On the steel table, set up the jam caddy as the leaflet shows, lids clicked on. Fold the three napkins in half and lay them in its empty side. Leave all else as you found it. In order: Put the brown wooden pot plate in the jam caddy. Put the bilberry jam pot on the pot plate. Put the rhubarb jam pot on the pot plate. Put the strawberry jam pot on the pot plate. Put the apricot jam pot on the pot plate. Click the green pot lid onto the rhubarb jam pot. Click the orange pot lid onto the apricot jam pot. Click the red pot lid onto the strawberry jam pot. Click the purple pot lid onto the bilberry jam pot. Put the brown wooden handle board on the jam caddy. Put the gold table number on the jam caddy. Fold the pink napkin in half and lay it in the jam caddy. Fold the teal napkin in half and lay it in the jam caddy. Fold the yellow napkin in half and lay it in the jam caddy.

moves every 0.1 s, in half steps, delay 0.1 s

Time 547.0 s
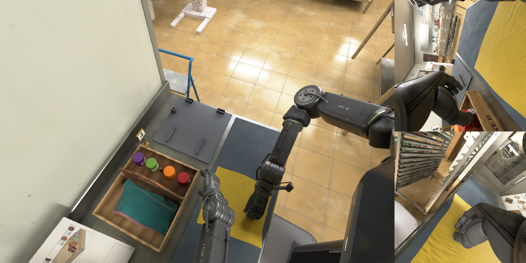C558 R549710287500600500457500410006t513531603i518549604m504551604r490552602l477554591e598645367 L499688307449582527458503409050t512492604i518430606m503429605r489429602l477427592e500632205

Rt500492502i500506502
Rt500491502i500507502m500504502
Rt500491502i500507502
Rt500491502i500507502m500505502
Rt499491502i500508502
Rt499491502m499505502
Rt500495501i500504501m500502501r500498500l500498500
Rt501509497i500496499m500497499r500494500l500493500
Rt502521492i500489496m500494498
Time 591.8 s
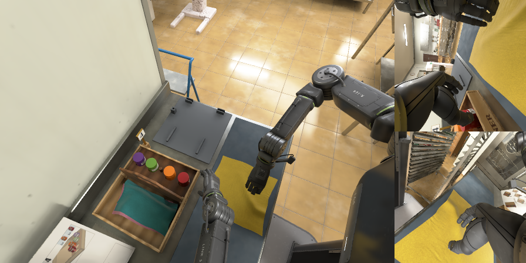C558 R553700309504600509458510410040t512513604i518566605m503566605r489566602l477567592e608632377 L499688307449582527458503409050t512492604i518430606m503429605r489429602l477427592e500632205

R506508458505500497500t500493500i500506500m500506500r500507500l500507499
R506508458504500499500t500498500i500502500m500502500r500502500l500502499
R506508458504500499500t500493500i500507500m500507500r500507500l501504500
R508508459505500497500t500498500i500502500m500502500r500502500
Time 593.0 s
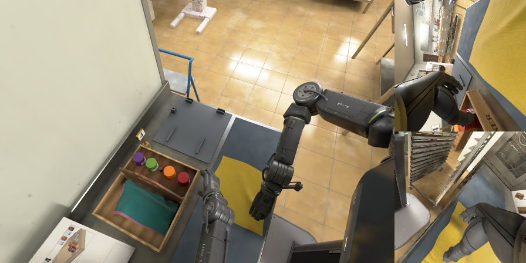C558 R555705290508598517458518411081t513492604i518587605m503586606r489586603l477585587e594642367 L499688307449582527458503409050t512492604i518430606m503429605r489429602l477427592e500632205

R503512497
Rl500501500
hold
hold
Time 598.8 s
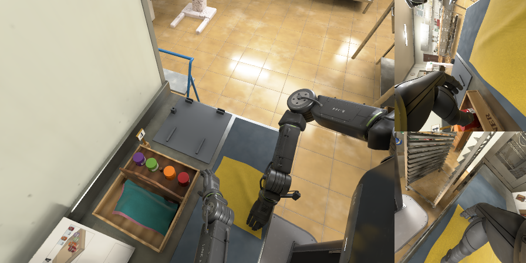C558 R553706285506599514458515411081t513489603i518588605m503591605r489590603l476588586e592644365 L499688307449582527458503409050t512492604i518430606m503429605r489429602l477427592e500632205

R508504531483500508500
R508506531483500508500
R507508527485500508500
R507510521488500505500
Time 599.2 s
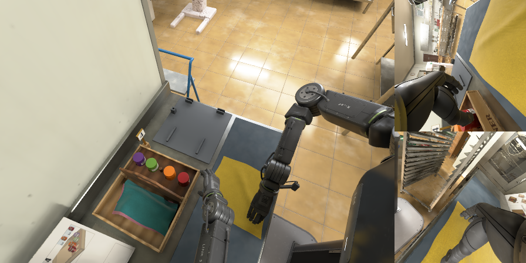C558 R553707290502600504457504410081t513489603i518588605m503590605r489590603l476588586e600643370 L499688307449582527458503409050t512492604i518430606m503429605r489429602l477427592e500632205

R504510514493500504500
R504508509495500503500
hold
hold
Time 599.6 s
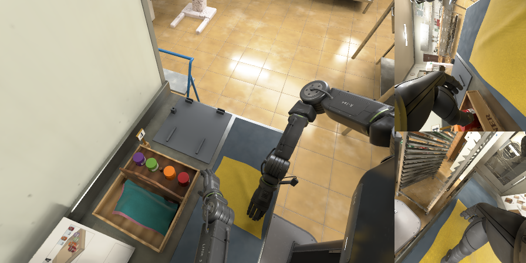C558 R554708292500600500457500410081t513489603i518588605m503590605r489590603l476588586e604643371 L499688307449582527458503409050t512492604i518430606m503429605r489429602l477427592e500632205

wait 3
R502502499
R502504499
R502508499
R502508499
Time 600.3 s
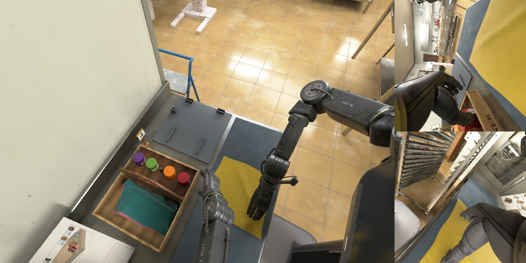C558 R554709292500600500457500410081t513489603i518588605m503590605r489590603l476588586e604643371 L499688307449582527458503409050t512492604i518430606m503429605r489429602l477427592e500632205

R502508499
R502508499
hold
Rm500499501
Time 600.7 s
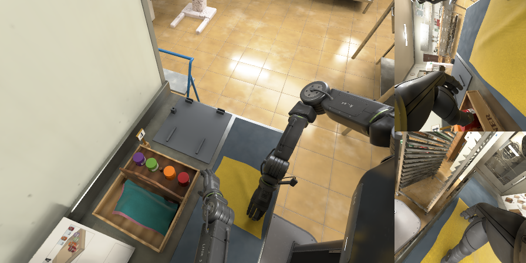C558 R554710292500600500457500410081t513489603i518587605m503590604r489590603l476588586e604643370 L499688307449582527458503409050t512492604i518430606m503429605r489429602l477427592e500632205

Ri500502499
hold
Ri500503499m500499501
hold
Rt499501500i500504498m500499501
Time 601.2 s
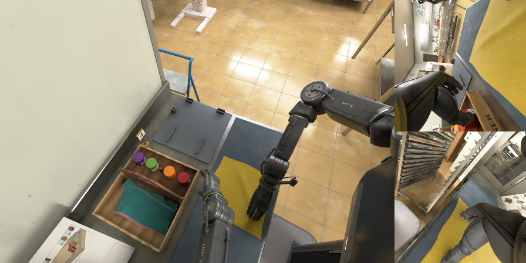C558 R554710292499600499457499410081t513489603i518589604m503590605r489590603l476588586e604643371 L499688307449582527458503409050t512492604i518430606m503429605r489429602l477427592e500632205

Ri500501499
Rt499503501i500498501m500496502r500498500l500499501
Rm500496501
Rt500505501i500499500m500493501r500497500l500498501
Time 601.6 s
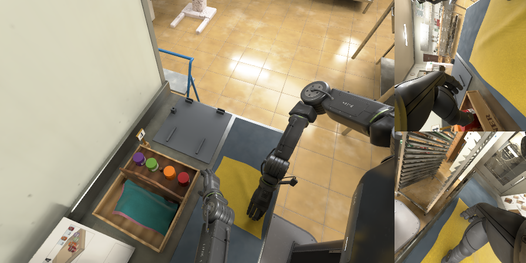C558 R554710292499600499457499410081t512490603i518587605m503590605r489589603l476587586e604643371 L499688307449582527458503409050t512492604i518430606m503429605r489429602l477427592e500632205

Rt500505501m500493501l500498501
Ri500497500m500494500r500497500l500498501
Rt500507502i500498501m500498501r500494500l500496502
Rt500512502i500495501m500497500
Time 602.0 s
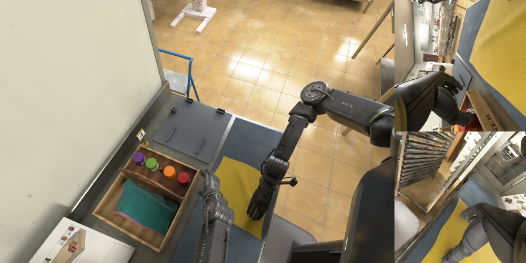C558 R554710292499600499457499410081t512492604i518585605m503589605r489585603l476584588e604643370 L499688307449582527458503409050t512492604i518430606m503429605r489429602l477427592e500632205

R502504501t501516503i500493502m500495501
hold
Rt501513502
hold
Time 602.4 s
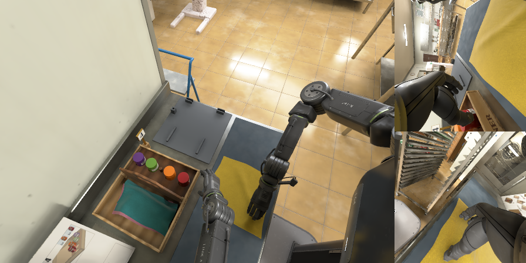C558 R554710292500600500457500410074t512499605i518583606m503588605r489581603l476582589e604643370 L499688307449582527458503409050t512492604i518430606m503429605r489429602l477427592e500632205

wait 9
Rt501516501i499492502m500495501
Rt501520501i499489502m500494501
Rt501520500
R502506501
hold
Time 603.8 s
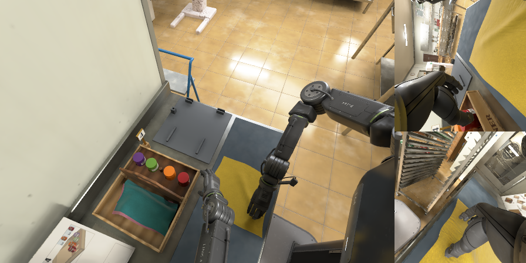C558 R554710292500600500457500410064t512505606i517579607m503583606r489581603l476582589e604643371 L499688307449582527458503409050t512492604i518430606m503429605r489429602l477427592e500632205

Rt501515499i500492500m500497500r500499500l500499501
Rr500498500l500498501
Rt501514499i500493500m500497500
Rt501514499i500493500m500497500r500497500l501498501
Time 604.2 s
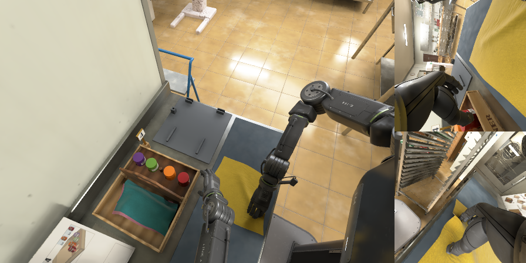C558 R554710292500600500457500410057t512509606i517575607m503581606r489580603l476580590e603643371 L499688307449582527458503409050t512492604i518430606m503429605r489429602l477427592e500632205

Rt501515498m500496500r500497500l500498501
Ri500493500
Rt501512498i500494499m500497499r500497500l500497501
Rt501510498i500491499m500494499r500494500l500494501
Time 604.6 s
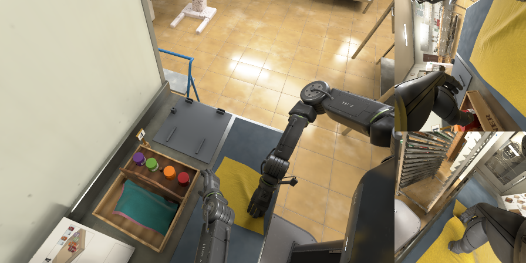C558 R554710292500600500457500410049t512515605i517574607m503578606r489577603l476579590e603643371 L499688307449582527458503409050t512492604i518430606m503429605r489429602l477427592e500632205

Rt501506498m500494499r500491500l500492501
R502506499t501504499i500493499m500495500r500492500l500493500
Rt501501500m500496500r500493500l500494500
Rt500498500l500496500
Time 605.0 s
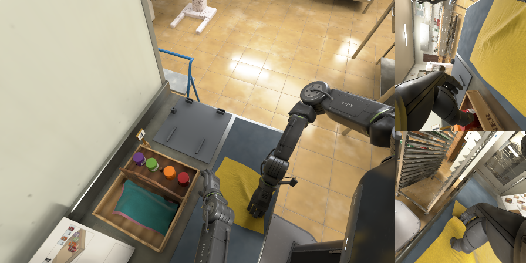C558 R554710291500600499457499410039t513519604i517570605m503572605r490567603l477569591e604643370 L499688307449582527458503409050t512492604i518430606m503429605r489429602l477427592e500632205

Rt500495501i501498500m500499500r500500499l500500501
Rt500488501i501503500m500503500r500507500l501504501
Rt500484501i501506500m500505500r500510500l500510499
Rt500482500i500507500r500509500l501507499
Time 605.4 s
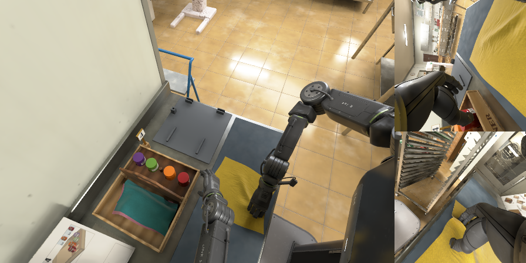C558 R554710291500600500457500410042t513517604i518571605m503574605r489572602l477572592e604643370 L499688307449582527458503409050t512492604i518430606m503429605r489429602l477427592e500632205

Rt500481500i500507500
Rt500481499i500503500l500502499
Rt500482499
Rt500484499i500499500
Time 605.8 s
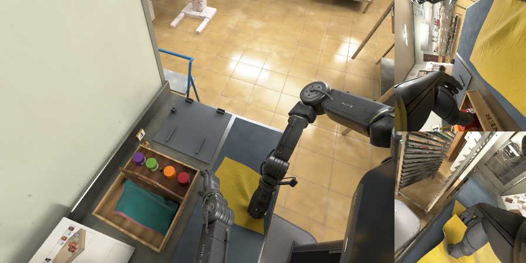C558 R554710291500600500457500410063t513501604i518577605m504576605r489576602l477575591e603643370 L499688307449582527458503409050t512492604i518430606m503429605r489429602l477427592e500632205

Rt500490499
Rt500503501m500499501r500498500l499502500
Rt500516502i500494501m500496501r500495500l499498500
Rt501525501i500489500m500494500
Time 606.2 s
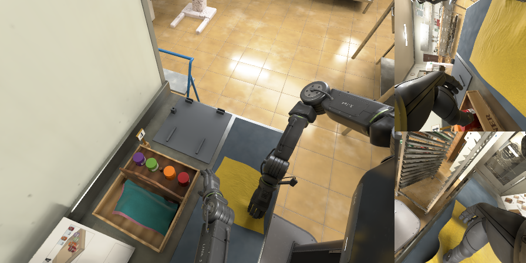C558 R554710292499600500457499410068t512496604i518577605m504577605r489575602l477575592e604643371 L499688307449582527458503409050t512492604i518430606m503429605r489429602l477427592e500632205

Rt501527500i500488500m500493500
hold
Rt501522498i500491500m500494500r500496500l500497500
Rt501515499i500495500r500494500l500495500
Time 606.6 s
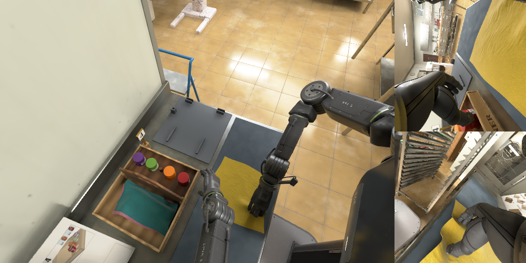C558 R554710292500600500457500410046t512510605i518567605m504570605r489571602l477572592e604643371 L499688308449582527458503409050t512492604i518430606m503429605r489429602l477427592e500632205

Rt501510499m500496500r500493500l500493500
Rt501507499i500494499m500494500r500491500l500492500
Rt501505499i500496499m500495500l500493500
Rt500504499r500495500
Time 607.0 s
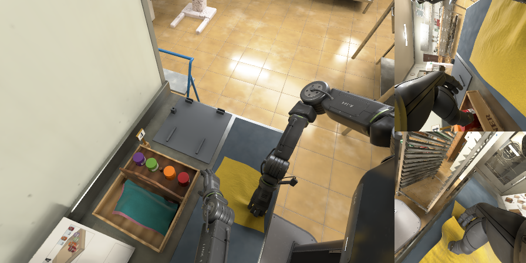C558 R554710292500600500457500410038t512513605i518563605m504565605r489562602l476563592e603643371 L499688307449582527458503409050t512492604i518430606m503429605r489429602l477427592e500632205

Ri500499500r500496500l500497500
Rt500503500
Ri500501501
Rt500502500
Rr500498500l500499500
Ri500501500m500498500r500497500
Rt500503500r500498500
R502502499503500505500t500502500m500499500r500500499l500502500
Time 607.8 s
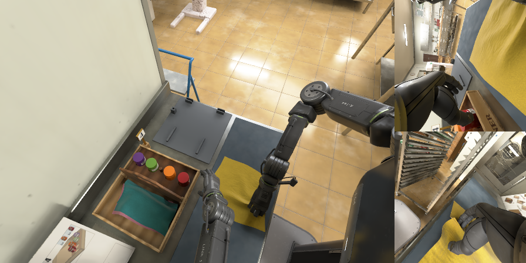C558 R554710292500600500457500410037t512513604i518561605m504564605r489559603l476559592e603643370 L499688307449582527458503409050t512492604i518430606m503429605r489429602l477427592e500632205

R501498498505500512500t500501500i500503500m500501500r500505500l500506500
R499496496509500519500r500507500l501508500
R497496495513500527500t500502500i500502500m500501500r500505500l501505500
R495496494514500531500t500502500m500499500
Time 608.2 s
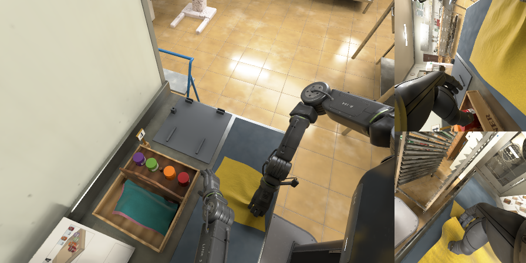C558 R553710292492600504458500409038t513513604i518564605m503564605r489564602l477566592e606645370 L499688307449582527458503409050t512492604i518430606m503429605r489429602l477427592e500632205

R495496494516500532500t500504500i500498500m500497500r500498500l500498500
R497498497514500531500t500508499i500497500m500498500r500494500l500494500
R499498498513500527500t501514497i500493499m500497499
R500500500507500519500t501519496i500490499m500496499r500495500l500495500
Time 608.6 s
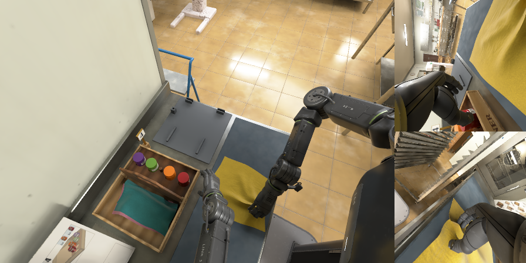C558 R552709291475596512458500409031t513519604i518562605m504562605r489561602l477563592e610650368 L499688307449582527458503409050t512492604i518430606m503429605r489429602l477427592e500632205

Rt500496501i500501501m500500501r500502500l500502500
Rt499490502i500504501m500501501
Rt499490503i500503501m500499501r500501500l500501500
Rt500497501i500499500
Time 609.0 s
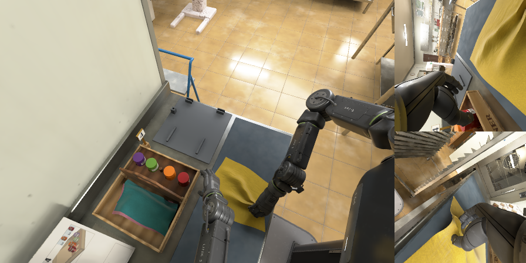C558 R551709291469594514458500409028t513520604i518560606m503561605r489561602l477563592e612651368 L499688307449582527458503409050t512492604i518430606m503429605r489429602l477427592e500632205

Rt500503500i500496500m500497500r500496500l500497500
Rt500505499r500493500l500493500
Rt501511498i500495499m500497499r500493500l500493500
Rt500503499i500498499m500499499r500497500l500496500
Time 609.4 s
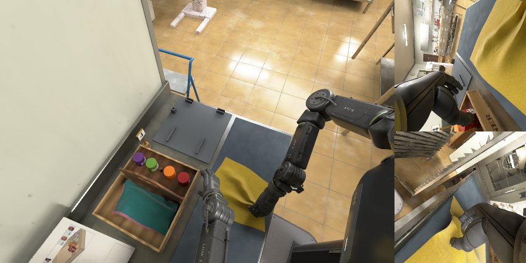C558 R551709291469594514458500409023t513522604i518557606m504558605r489556602l477558592e612651368 L499688307449582527458503409050t512492604i518430606m503429605r489429602l477427592e500632205

Rt501506499i500496499m500498499r500497500l500497500
Rt501510497i500493498m500496499l500497500
Rt501514495i500492498
Ri500493498m500496499r500498500
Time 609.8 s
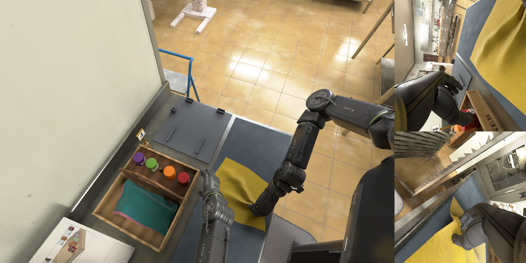C558 R551709291469594514458500409008t514532602i518551604m504555604r489552602l477553592e612651368 L499688307449582527458503409050t512492604i518430606m503429605r489429602l477427592e500632205

Rt500507498m500497500r500498500l500498500
Ri499495499m500497500r500498500
Rr500498500l500498500
Rt501507498i499493499m500497500r500497500l500498500
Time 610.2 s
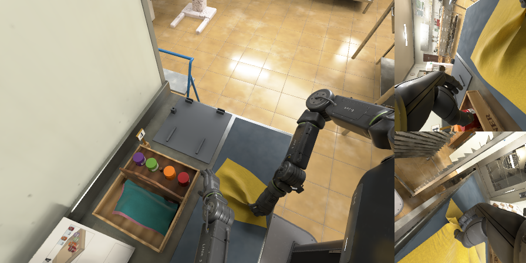C558 R551709291469594514458500409001t513536601i517549604m504550604r489549603l477550592e612651368 L499688307449582527458503409050t512492604i518430606m503429605r489429602l477427592e500632205

Ri500493498r500497500l500498500
Rt501508497m500497499l500498500
Rt501509497i500492498m500497499r500497499l500498500
hold
Rm500497499l500498500
Rt501510496i499491497m500496499r501497500
Rt501508497i500493497m500498499r500499500l501500500
Rt500498500i500500499m500502500r500505500l500506500
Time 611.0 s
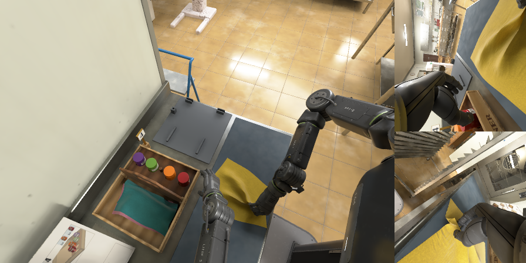C558 R551709291469594514458499409001t513536602i517548605m503549605r489545602l476547592e612651368 L499688307449582527458503409050t512492604i518430606m503429605r489429602l477427592e500632205

Rt499488502i500507500m500507500r500511500l500508500
Rt499485502i500509500m500508500r500512500l500511500
Rt499487502i500509501m500506501
Rl500505500
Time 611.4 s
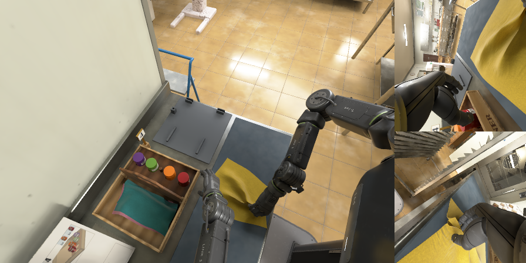C558 R551709291469594514458500409021t513523604i518556605m503557605r489557602l477557592e612651368 L499688307449582527458503409050t512492604i518430606m503429605r489429602l477427592e500632205

Rt500498500i500501500
Ri500499500
Rt500498500i500502500m500502500r500502500l500503500
Ri500502500
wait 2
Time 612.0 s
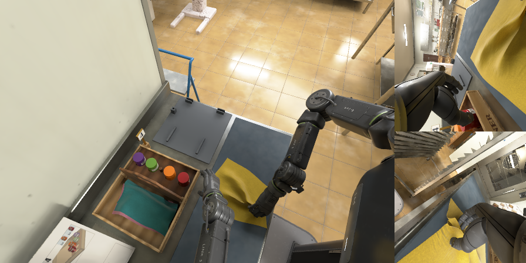C558 R551709291469594514458500409027t512519604i518559605m503559605r489560602l476561592e612651368 L499688307449582527458503409050t512492604i518430606m503429605r489429602l477427592e500632205

hold
R502494499501500498500
R502488499499500498500
R502478499497500495500
R502472501498500493500t500501500i500499500r500499500l500499500
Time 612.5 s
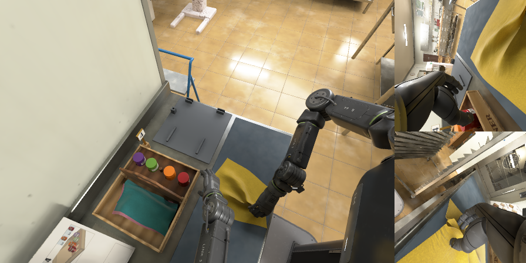C558 R552707291470595513458500409028t512519604i518559605m503559605r489560602l477562592e611650369 L499688307449582527458503409050t512492604i518430606m503429605r489429602l477427592e500632205

R503470503496500491500
R507472506495500488500t500503500i500498500m500497500r500497500l500498500
R507478510493500488500t500503500i500499500m500499500l500497500
R509484513493500488500t501508498i500496499m500497499r500495500l500495500e493468517
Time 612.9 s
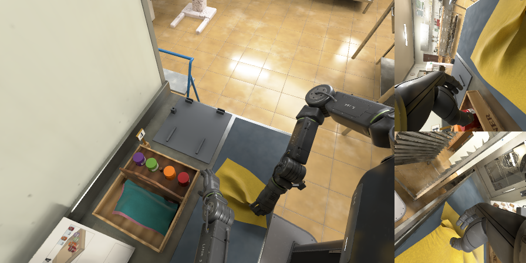C558 R552703292476597511458500409024t512521604i518558605m503558605r489558602l476560592e610646371 L499688307449582527458503409050t512492604i518430606m503429605r489429602l477427592e500632205

R510490515494500486500t500504500i500496500m500496500
R511492518494500486500t500503500i500498500m500498500r500496500l501495500
R511494520494500486500t500498501m500499500
R511496520494500486500t500503500i500496500m500495500r500495500l500495500
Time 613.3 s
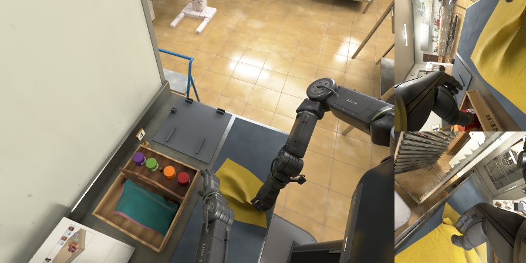C558 R554701295484598507458500409017t513525604i518555605m503555605r489553602l477554592e610641374 L499688307449582527458503409050t512492604i518430606m503429605r489429602l477427592e500632205

R512504522494500484500
R512510524492500483500t500504500i500496500m500495500r500495500l500495500
R513514527492502483500t500504500i500496500m500495500r500494500l500494500
R511516526492502483500i500496500m500495500l500494500
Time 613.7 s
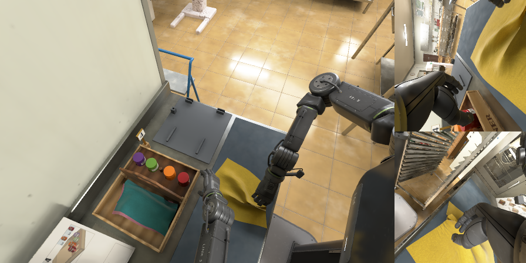C558 R556703299494600503458500409008t513529604i517550605m503549605r489547602l477549592e611637375 L499688307449582527458503409050t512492604i518430606m503429605r489429602l477427592e500632205

R511520520493500488500t500504500i500496500m500495500r500495500l500495499
R506520514496500493500t500504500i500495500m500494500
R506518508t500504500i500495500
R503514503501500498500t500504500i500495500
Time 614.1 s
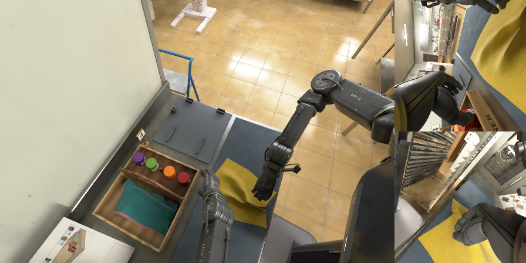C558 R558706302499600500457500410000t513533604i518545605m503543606r489543602l477544591e612636376 L499688307449582527458503409050t512492604i518430606m503429605r489429602l477427592e500632205

R502508499t500501500i500499500
Rt500507498i500496498m500498499
Rt501514495i499492497m500496498
Rt502518492i499490496m501495497
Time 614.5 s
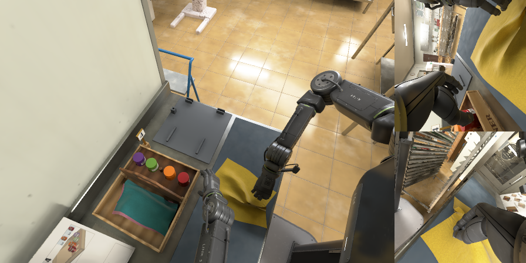C558 R558707302500600500457500410000t513536604i518543605m503541605r489542602l477544591e611637376 L499688307449582527458503409050t512492604i518430606m503429605r489429602l477427592e500632205

Rt501508497i499494498m501498499
Rt501502500i500497499m501500500
Rt501501500
Rt500502499m500499500
R502502499
R502506499
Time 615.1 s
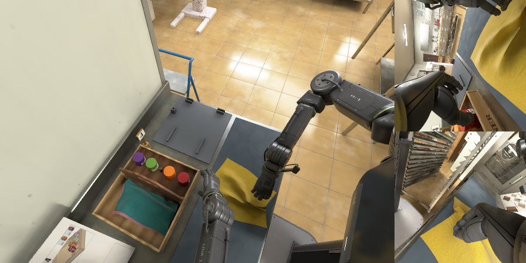C558 R558707302500600500457500410000t513536604i518544606m504541605r489542602l477544591e611637376 L499688307449582527458503409050t512492604i518430606m503429605r489429602l477427592e500632205

R502508499
R501510498
R501510498
R502510499
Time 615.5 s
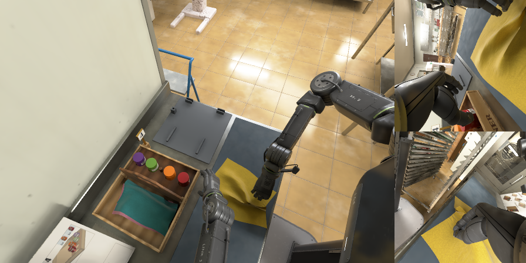C558 R558709302500600500457500410000t513536604i518544606m504541605r489542602l477544591e611637375 L499688307449582527458503409050t512492604i518430606m503429605r489429602l477427592e500632205

R502508499
Rt500504499m500498499r500497500l500499501
Rt501510497i499494498m500496499r500496500l500496500
Rt502516493i499491496m500495497
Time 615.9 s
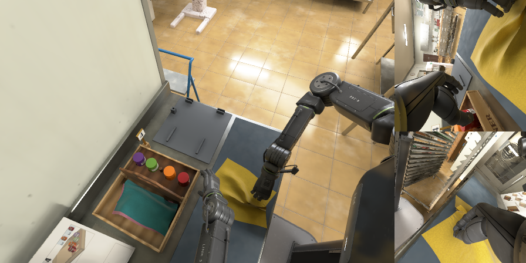C558 R558710302500600500457500409000t513535604i518543606m504540605r489541603l476543592e611638375 L499688307449582527458503409050t512492604i518430606m503429605r489429602l477427592e500632205

Rt502517493i499490496l501497500
Rm500495497
hold
R503504503
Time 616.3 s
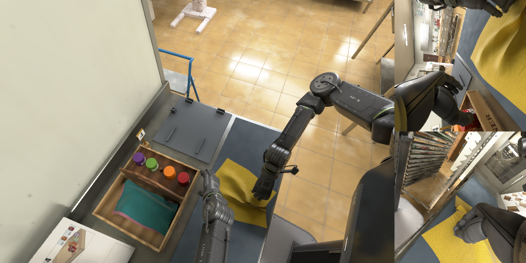C558 R558710302500600500458500409000t512538603i517543606m503539605r489538602l477540592e611638375 L499688307449582527458503409050t512492604i518430606m503429605r489429602l477427592e500632205

R504504507
R507504510
R507504512
R508506515i499488495
